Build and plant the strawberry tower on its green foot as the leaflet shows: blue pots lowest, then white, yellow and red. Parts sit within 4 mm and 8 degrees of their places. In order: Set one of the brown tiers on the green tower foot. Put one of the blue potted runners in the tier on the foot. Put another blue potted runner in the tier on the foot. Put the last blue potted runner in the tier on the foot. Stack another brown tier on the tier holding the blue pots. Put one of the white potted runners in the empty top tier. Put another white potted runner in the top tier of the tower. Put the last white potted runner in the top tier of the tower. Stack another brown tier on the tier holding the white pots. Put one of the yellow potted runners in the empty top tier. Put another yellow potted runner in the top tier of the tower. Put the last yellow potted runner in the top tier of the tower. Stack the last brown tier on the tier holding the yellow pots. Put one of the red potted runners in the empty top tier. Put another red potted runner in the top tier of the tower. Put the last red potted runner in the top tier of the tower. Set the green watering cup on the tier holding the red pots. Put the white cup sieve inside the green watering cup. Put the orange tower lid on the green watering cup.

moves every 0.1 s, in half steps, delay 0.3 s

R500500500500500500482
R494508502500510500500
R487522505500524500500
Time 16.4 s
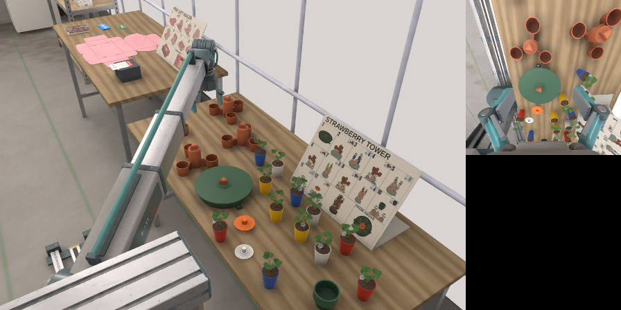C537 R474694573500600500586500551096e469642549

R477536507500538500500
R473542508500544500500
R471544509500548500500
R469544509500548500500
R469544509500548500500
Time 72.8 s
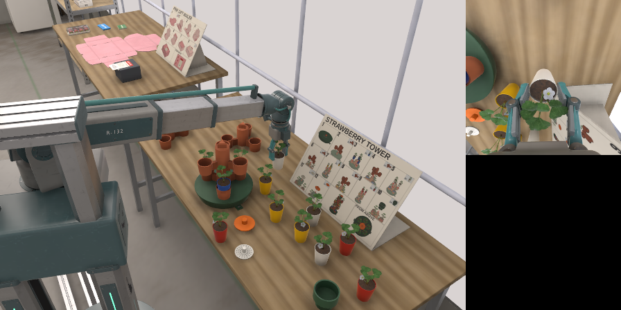C537 R542733559500600500586500551049e521672546

R425386493
R400408492
R376434488
R365454488
R356472487
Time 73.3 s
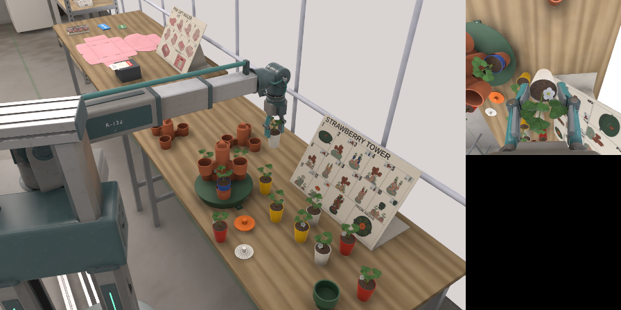C537 R532708558500600500586500551049e511651544

R356482487
R359488487
R368494488
R387504489
R414514493
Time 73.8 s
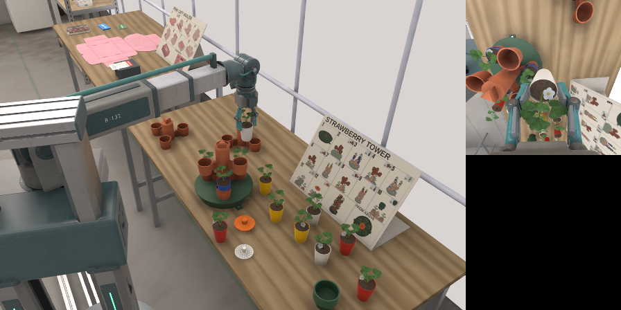C537 R505702556501600500586500551049e485645540

R448514495
hold
hold
hold
hold
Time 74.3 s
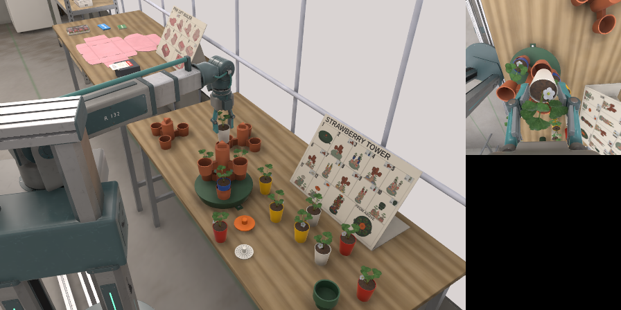C537 R488703554500600500586500551049e469646538

R498526501
R497550500
R497564500
R499564498
R500550500
R500538500501500502529
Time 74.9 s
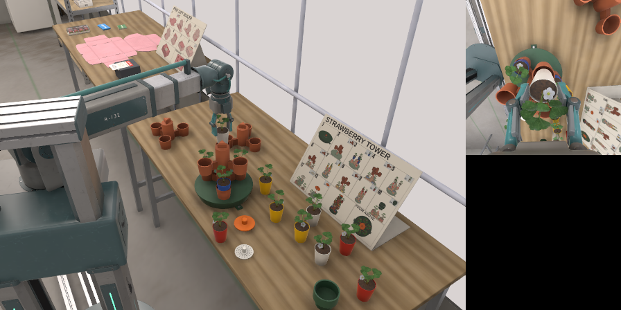C537 R488709554500600500586500551049e469651538

R500522500
R500512500
hold
hold
hold
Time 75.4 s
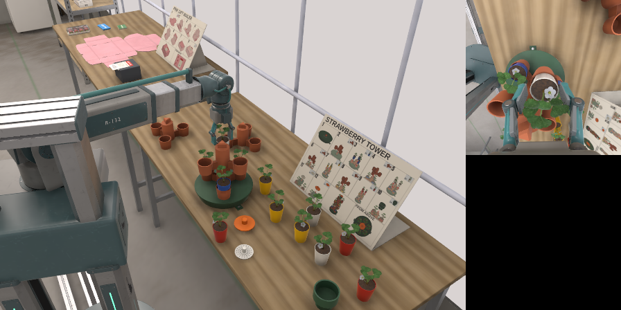C537 R488717554499600500586500551069e469657537

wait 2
R500464500
R502426499
R508392493499506498500
R518384484500514500500
R547416462500526500500
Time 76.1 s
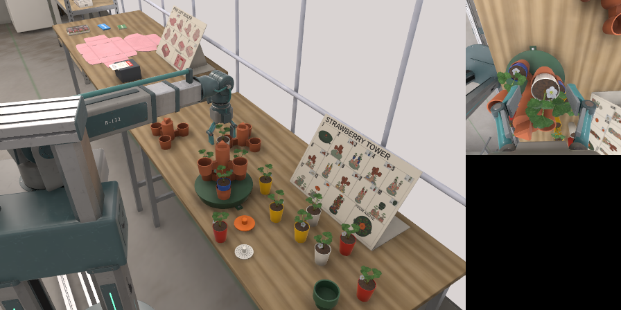C537 R488713554499600500586500551078e469654537

R574458441500538500500
R596500424500544500500
R604524418500548500500
R607538415500550500500
R605542417499550498500
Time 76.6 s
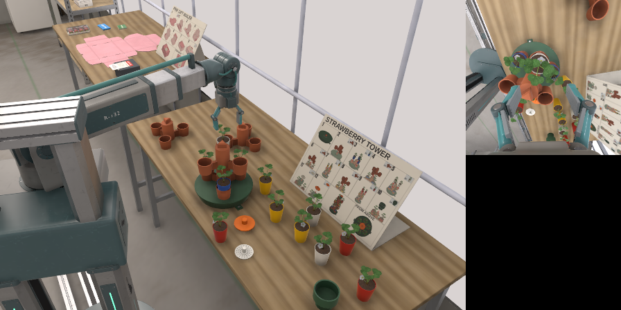C537 R497698546500600500594500535078e477642531

R605544417499550498500
R605544417499550498500
R605544417500550500500
R605546417500550500500
R605546417500550500500
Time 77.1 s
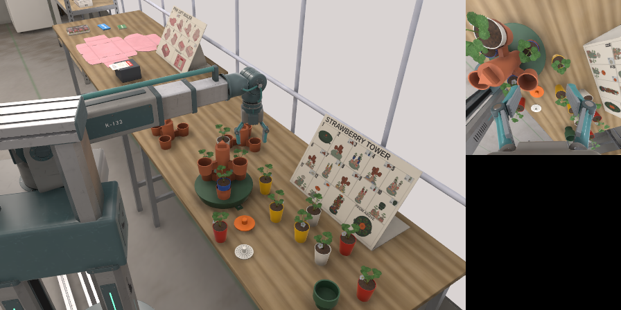C537 R518706530500600500600500501078e496648518

R605546417499550498500
R605546417499550498500
R604546418499550498500
R605544417500548500500
R604544418500548500500
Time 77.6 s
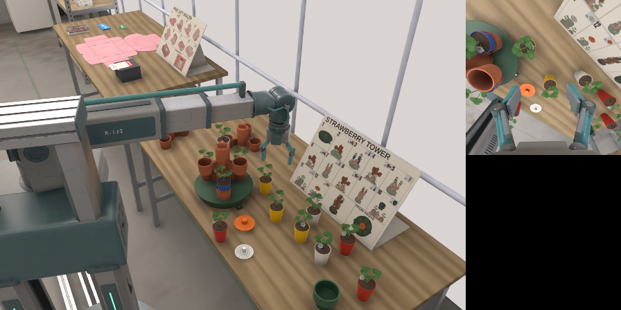C537 R539715514500600501594500467078e516656505

R601546421500548500500
R593548427499546498500
R575550440499536498500
R554548456499524498500
R531536475
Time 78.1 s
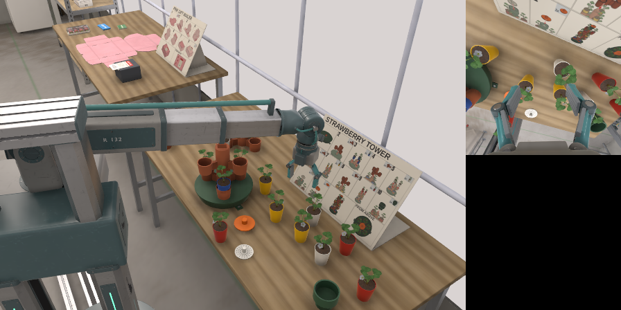C537 R560724498500600501578501438078e535664492

hold
hold
R502502499500500500500
R500500500
hold
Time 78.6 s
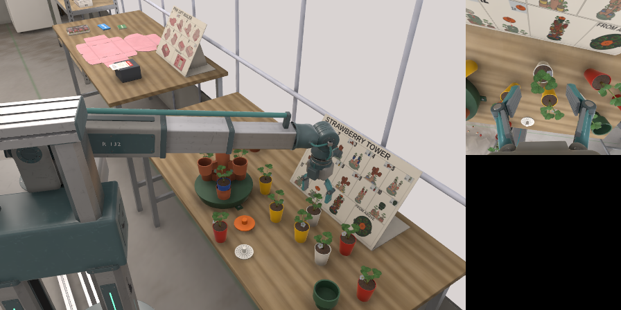C537 R567731492500600500571500430078e542670487

R498514501
R498542501
R498570501
R498586501
R498582501
R497568500
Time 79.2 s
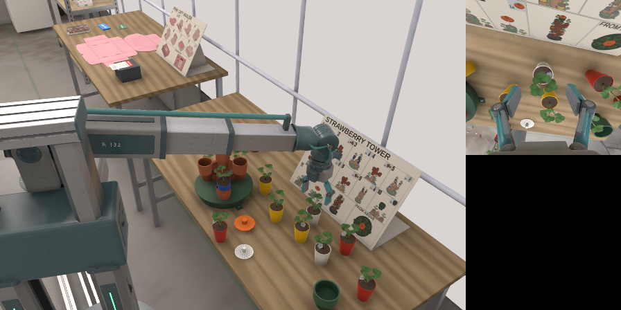C537 R567736492500600500571500430078e542675487

R500548500500500500468
R500530500
R500516500
hold
hold
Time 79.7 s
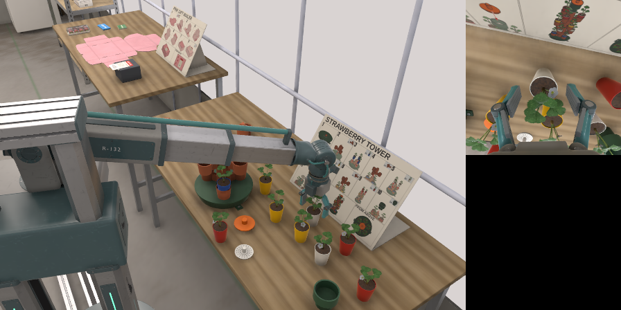C537 R566749492500600500571500430075e543686487

hold
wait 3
R500478500
R500452500
R500416500
R499390498
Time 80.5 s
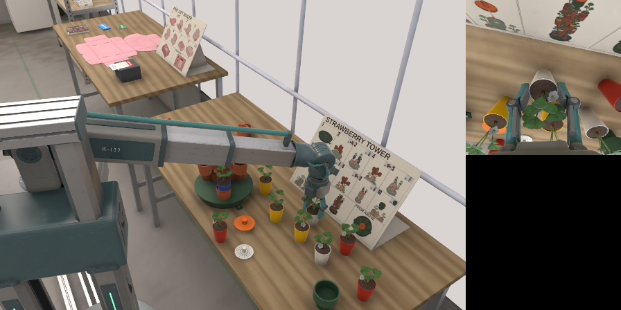C537 R566750492500600500571500430049e542686487

R487376498
R470370497
R441380496
R415396494
R390420492
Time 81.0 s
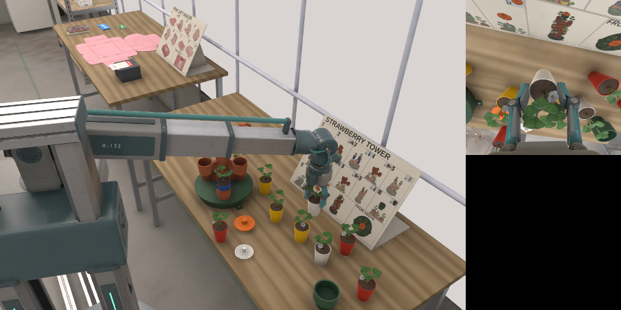C537 R566732492500600500571500430048e541668487

R376440491
R366458492
R360468494
R358476501
R358480510
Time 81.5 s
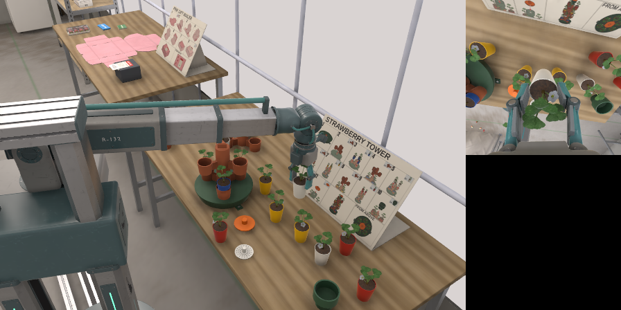C537 R547713491500600500571500430048e520654485

R361480523
R364480536
R369478550
R374480562
R380480575
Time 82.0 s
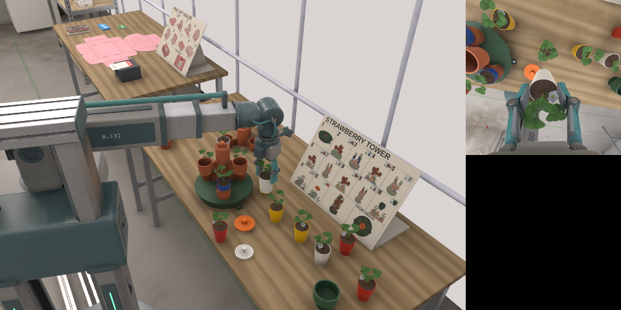C537 R519709492500600500571500430048e492650486

R385480584
R392480592
R397480595
R401484594
R409488590
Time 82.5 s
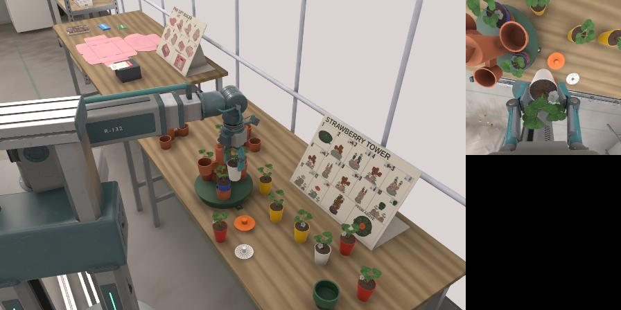C537 R495704506500600500571500430048e470647497

R422500575
R441508560
R464512534
R482508519
hold
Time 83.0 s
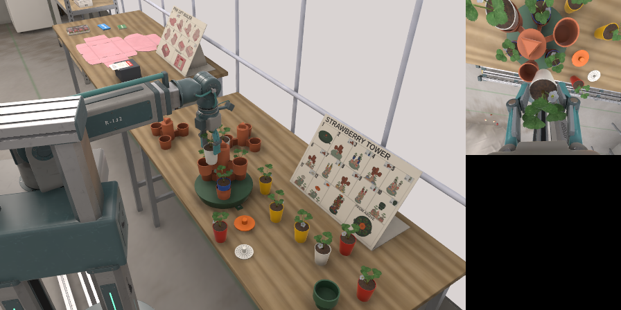C537 R476702523500600500571500430048e455645510

hold
hold
hold
R501524502
R500550503
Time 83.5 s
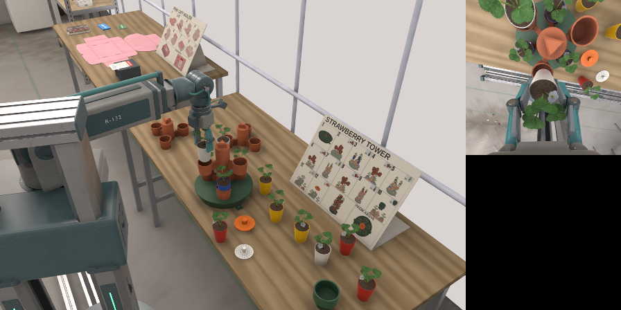C537 R473704526500600500571500430048e453646511

R500566503
R498564501
R500550500
R500536500500500500530
R500522500
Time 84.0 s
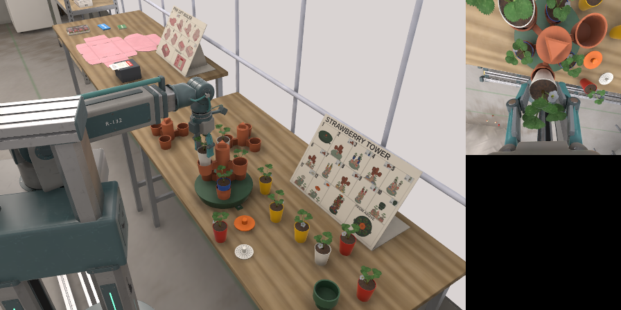C537 R473712527500600500571500430048e453653512

R500512500
R500506500
hold
hold
hold
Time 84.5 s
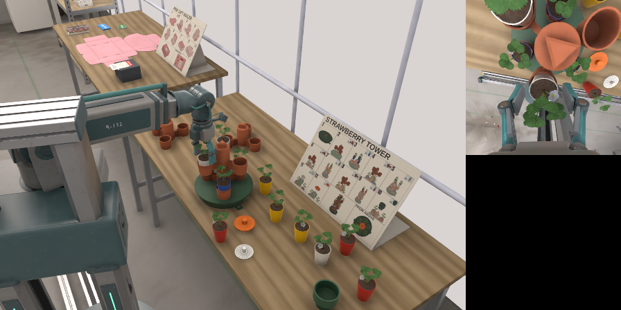C537 R473717527500600500571500430078e453657512

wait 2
R500460500
R502420499
R508384493
R518374484500496500500
R548400461500494500500
R578438437500492500500
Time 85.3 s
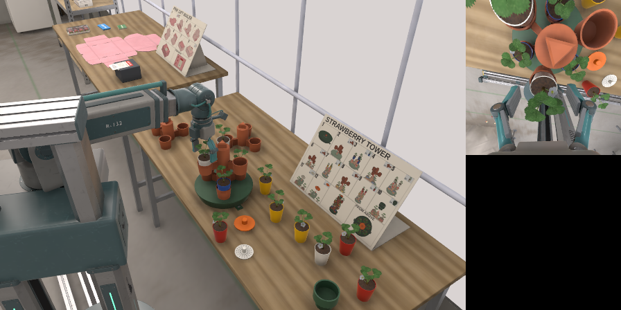C537 R473710527500600500571500430079e453649512

R601482418500490500500
R611512409500490500500
R613532407500488500500
R613542407499490498500
R613548407499488498500
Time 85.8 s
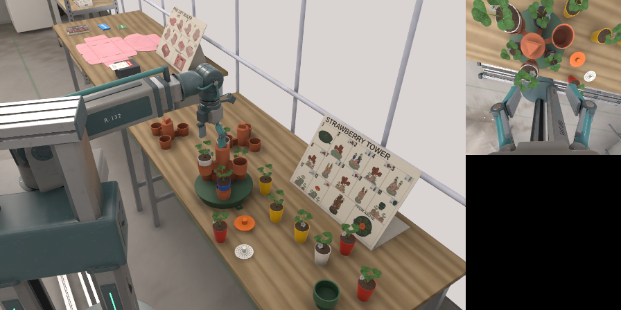C537 R485695517500600501575501433079e466640503

R613550407497490500500
R613550407499490498500
R611550409499490498500
R611550409499488498500
R610550410499488498500
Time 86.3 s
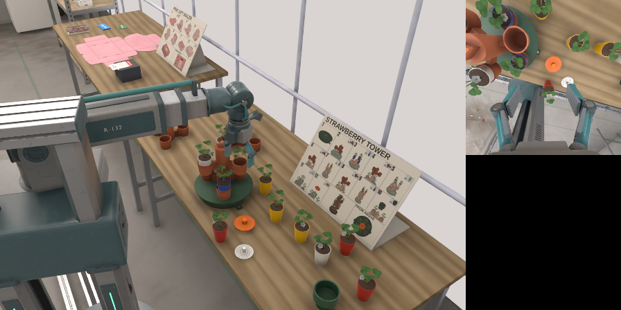C537 R508704499499600501579501439079e486647489

R611550409500490500500
R611550409500490500500
R611550409500490500500
R611550409499490498500
R611550409499490498500
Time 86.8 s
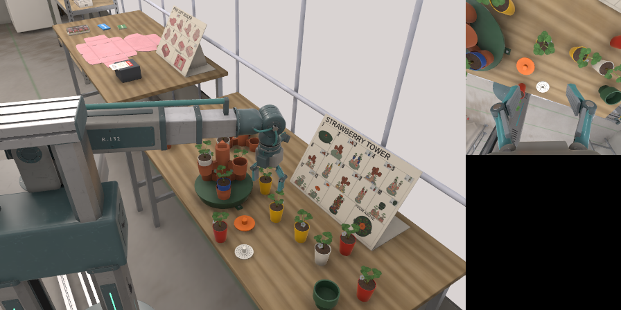C537 R530714481500600501584501445079e508656475

R610550410499490498500
R607548412499490498500
R602546416499490498500
R587540427499492498500
R569532442500494500500
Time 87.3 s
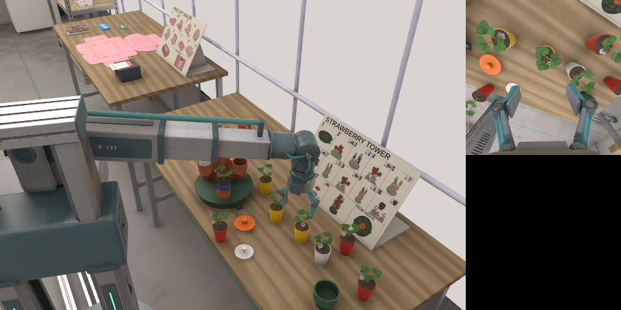C537 R552724463500600501587501451079e529665460

R544520465
hold
R508504493
hold
hold
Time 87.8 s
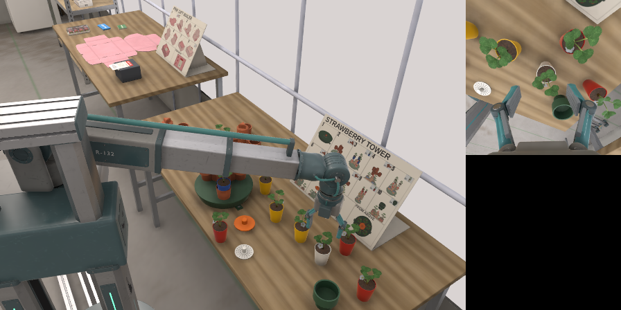C537 R567731451500600501589501455079e543670451

hold
R497528500
R497556500
R497580500
R497586500
R500574500
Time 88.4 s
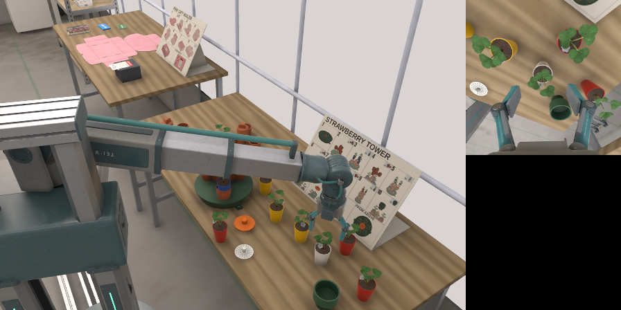C537 R567733450500600501589500455079e543673451

R500558500500500500467
R500538500
R500524500
hold
hold
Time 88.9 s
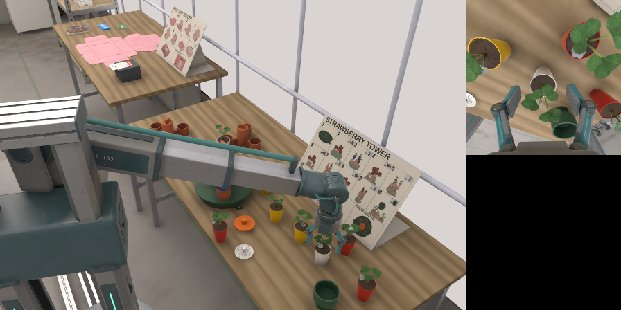C537 R567747450500600501589500455079e543685451

hold
hold
hold
hold
R500476500498504501500
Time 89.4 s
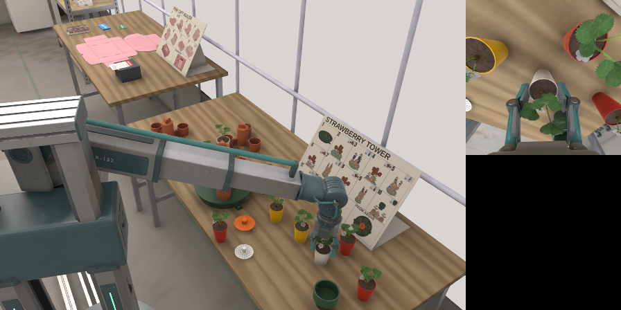C537 R567749450500600501589500455049e543686451

R500448500498508501500
R500410500500516500500
R498382501500522500500
R492366507500526500500
R485360519500530500500
R464370541500530500500
R447386564500532500500
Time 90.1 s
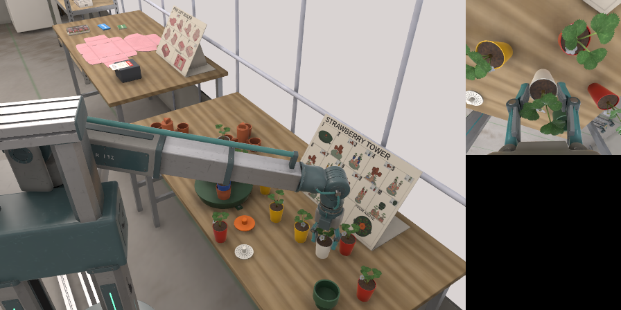C537 R567736450500600500585500448048e542672451

R429410589500532500500
R418432603500532500500
R410452610500532500500
R407466613500530500500
R406474614500530500500
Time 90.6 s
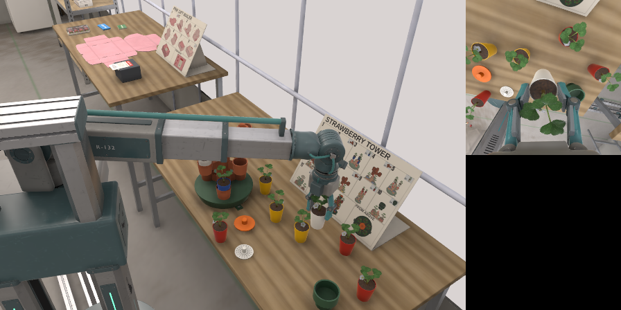C537 R558712461500600500572500431048e532653462

R405480617500530500500
R404484618501532502500
R404486618501532502500
R404486618501532502500
R404486618500532500500
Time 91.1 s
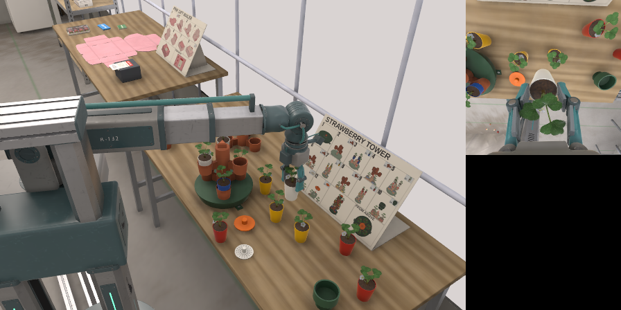C537 R540706483500600499556499417048e513648481

R404484618500532500500
R404486618500530500500
R406486614503530500500
R412492609503528500500
R427502590501522502500
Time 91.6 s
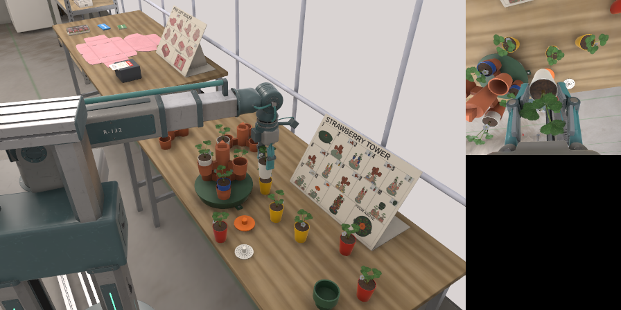C537 R521703507500600499536499407048e495645501

R444512570501516502500
R466512543
R483508520
hold
hold
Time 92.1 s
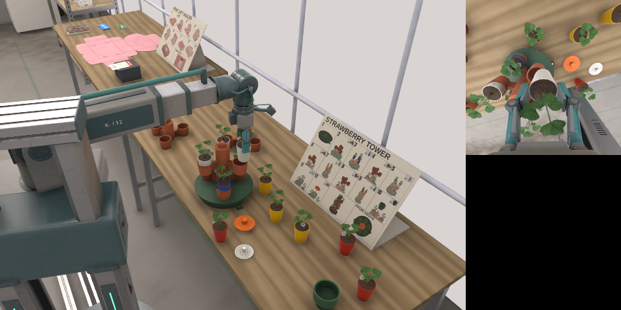C537 R505703526500600500521500402048e483646514

R500500500
hold
R500514500
R500538500
R502558499
R502566499
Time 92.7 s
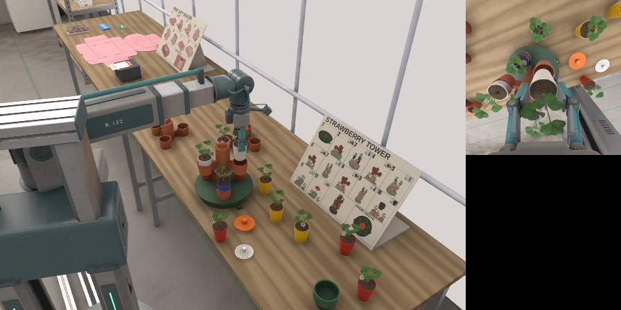C537 R504704527500600500520500402048e482646515

R500558500
R500544500
R500530500499500498530
R500518500
hold
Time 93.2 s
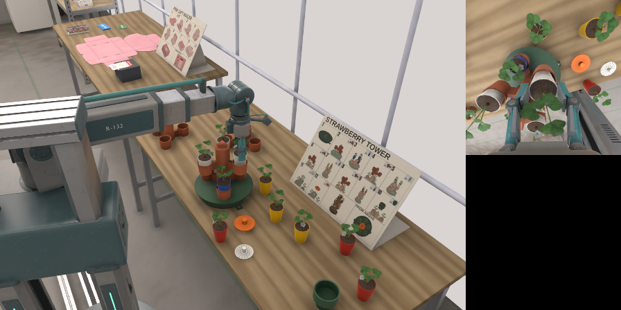C537 R504715527499600500520500402048e483656515

hold
hold
hold
hold
hold
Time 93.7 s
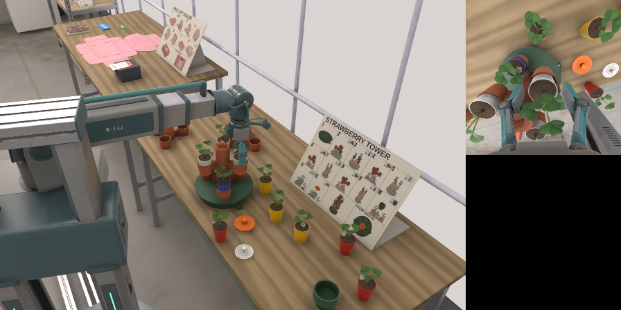C537 R504717527500600500520500402078e482657515

hold
R500462500
R500422500
R501384507500496500500
R500376521500492500500
R503402558501484502500
R503442598501478502500
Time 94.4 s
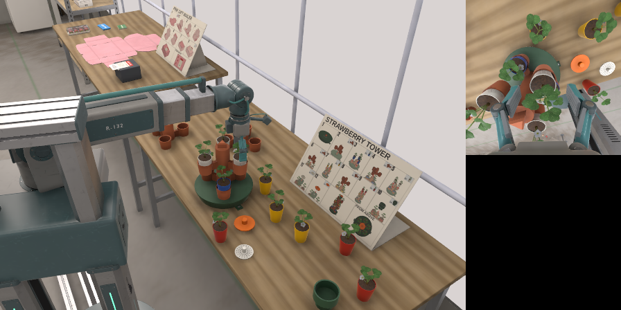C537 R504708527500600500520500402079e482650515

R505486628500472500500
R506516641500472500500
R506536644500472500500
R506546641500472500500
R506552641500470500500
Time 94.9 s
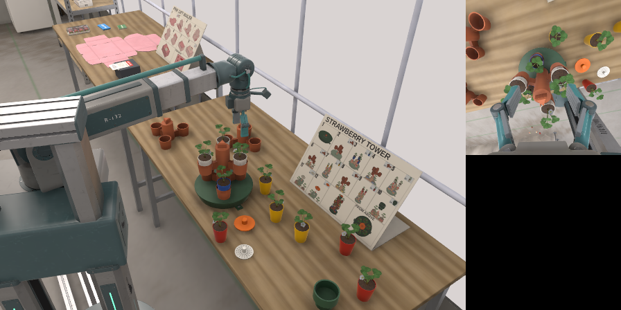C537 R505697545500600500534500406079e484640531

R504554639500470500500
R504556639503470500500
R504556639503472500500
R506556638503472500500
R504556639500472500500
